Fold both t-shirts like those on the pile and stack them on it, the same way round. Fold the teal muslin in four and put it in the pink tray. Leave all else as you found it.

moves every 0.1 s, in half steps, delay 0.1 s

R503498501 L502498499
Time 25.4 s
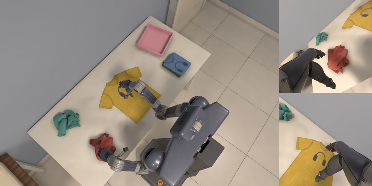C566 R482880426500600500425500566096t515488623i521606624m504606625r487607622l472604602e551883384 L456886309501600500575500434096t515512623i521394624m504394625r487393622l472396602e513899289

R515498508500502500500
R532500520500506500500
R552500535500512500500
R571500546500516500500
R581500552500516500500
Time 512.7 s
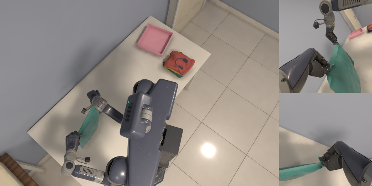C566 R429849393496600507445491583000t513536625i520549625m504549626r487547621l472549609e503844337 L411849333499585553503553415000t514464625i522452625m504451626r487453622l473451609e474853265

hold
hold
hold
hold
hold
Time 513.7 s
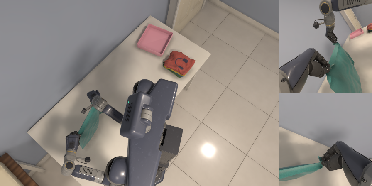C566 R429849393496600507445491583000t513536625i520549625m504549626r487547621l472549609e503844337 L411849333499585553503553415000t514464625i522452625m504451626r487453622l473451609e474853265

hold
hold
hold
hold
hold
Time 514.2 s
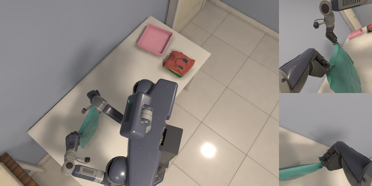C566 R429849393496600507445491583000t513536625i520549625m504549626r487547621l472549609e503844337 L411849333499585553503553415000t514464625i522452625m504451626r487453622l473451609e474853265

hold
L512498516
L521498530
L525498537
L524498535
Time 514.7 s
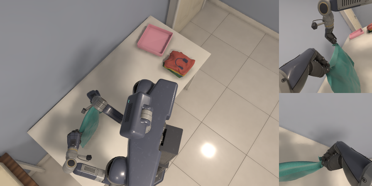C566 R429849393496600507445491583000t513536625i520549625m504549626r487547621l472549609e503844337 L413849337499585553503553415000t514464625i522452625m504451626r487453622l473451609e475853265

L516500519
L507500505
hold
hold
hold
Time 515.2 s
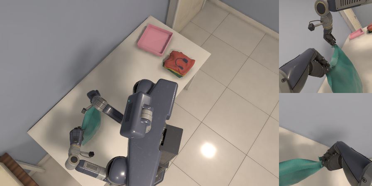C566 R429849393496600507445491583000t513536625i520549625m504549626r487547621l472549609e503844337 L416849340499585553503553415000t514464625i522452625m504451626r487453622l473451609e477853267

L503498501
hold
hold
hold
hold
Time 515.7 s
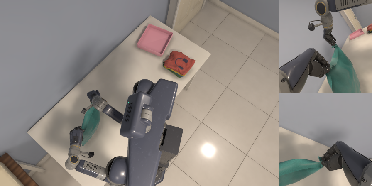C566 R429849393496600507445491583000t513536625i520549625m504549626r487547621l472549609e503844337 L416849340499585553503553415000t514464625i522452625m504451626r487453622l473451609e477853266

hold
hold
hold
hold
hold
